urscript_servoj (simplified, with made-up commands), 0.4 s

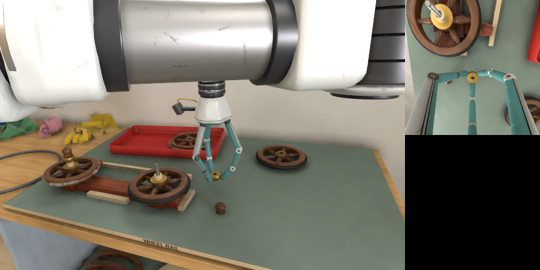R joints 87 65 -92 102 -93 84 -119, 483 -297 65, 0 1 -100, 92 -39 0, 24, tips 0 -18 199, 16 10 199, -16 9 199. Torso joints 376. Base. Camera -74 -492 415, 86 34 -38, 35 -94 -6
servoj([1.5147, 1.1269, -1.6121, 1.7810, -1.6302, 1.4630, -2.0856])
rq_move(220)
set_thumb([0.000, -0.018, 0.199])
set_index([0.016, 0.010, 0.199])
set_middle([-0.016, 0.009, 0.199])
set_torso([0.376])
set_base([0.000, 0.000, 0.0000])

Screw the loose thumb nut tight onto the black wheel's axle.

servoj([1.6253, 1.0367, -1.5736, 1.9463, -1.5527, 1.5903, -2.5555])
rq_move(242)
set_thumb([0.000, -0.005, 0.195])
set_index([-0.001, -0.001, 0.193])
set_middle([0.001, -0.001, 0.192])
set_base([0.000, 0.000, -0.0001])
